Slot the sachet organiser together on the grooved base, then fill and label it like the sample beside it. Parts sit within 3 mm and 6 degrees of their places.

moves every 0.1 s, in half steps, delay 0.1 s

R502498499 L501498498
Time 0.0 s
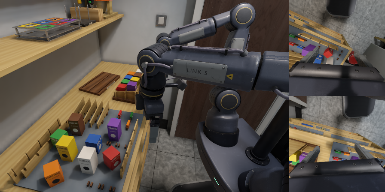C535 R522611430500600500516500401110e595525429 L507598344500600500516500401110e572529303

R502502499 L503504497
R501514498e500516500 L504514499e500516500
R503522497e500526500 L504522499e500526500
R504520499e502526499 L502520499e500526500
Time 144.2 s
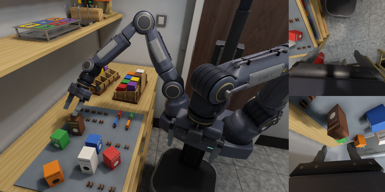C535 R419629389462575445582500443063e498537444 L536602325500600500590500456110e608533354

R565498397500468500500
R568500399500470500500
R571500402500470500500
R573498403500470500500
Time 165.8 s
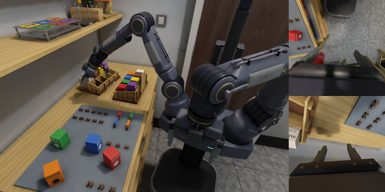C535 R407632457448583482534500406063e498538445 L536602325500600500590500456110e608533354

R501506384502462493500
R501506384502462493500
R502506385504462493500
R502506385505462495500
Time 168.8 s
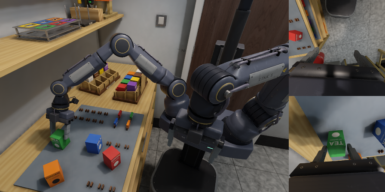C535 R407650375489593464596500470062e476555423 L536602325500600500590500456110e608533354

R502498501500500500496
hold
R502498501500500500496
hold
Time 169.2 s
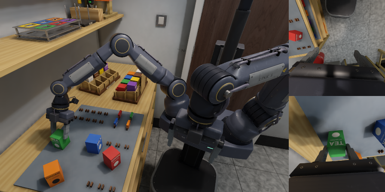C535 R407650375489593464596500470051e476555423 L536602325500600500590500456110e608533354

R502498501501500502496
hold
hold
R502498499500500500496
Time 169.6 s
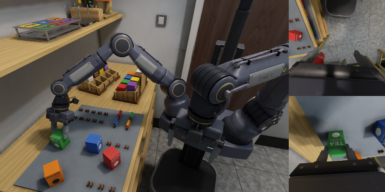C535 R407650375489593464596500470049e476555423 L536602325500600500590500456110e608533354

hold
hold
R502498501
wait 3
R502472501
R502448506
R500436521500506500500
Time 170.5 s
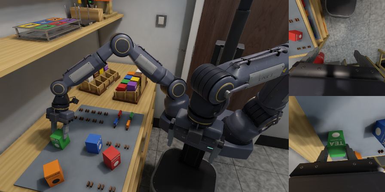C535 R407647376489593464596500471049e478553423 L536602325500600500590500456110e608533354

R497448542500512500500
R493462574498522501500
R492476600498530501500
R494482616500534500500
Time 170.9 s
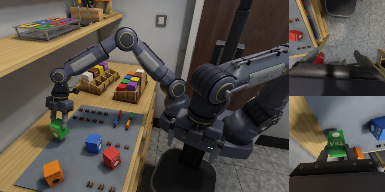C535 R406638387485593465592500460049e483548429 L536602325500600500590500456110e608533354

R498482621502536499500
R505480623500536500500
R509482618500536500500
R514482619500536500500
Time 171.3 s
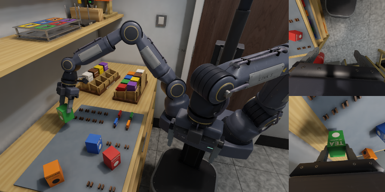C535 R405634414475592471576500435049e489542436 L536602325500600500590500456110e608533354

R516482620500536500500
R520482619500534500500
R523482620502536499500
R526482617502536499500
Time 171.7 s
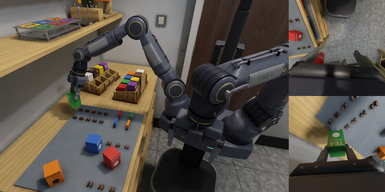C535 R408631436470593477560500420049e495539440 L536602325500600500590500456110e608533354

R528482617500536500500
R530482618500536500500
R532482616500534500500
R532482616500534500500
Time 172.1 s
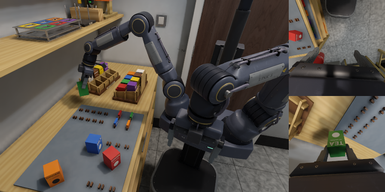C535 R413628460465593486537500407049e499537443 L536602325500600500590500456110e608533354

R534482615500536500500
R535486619500536500500
R536490617502536499500
R536494617502536499500
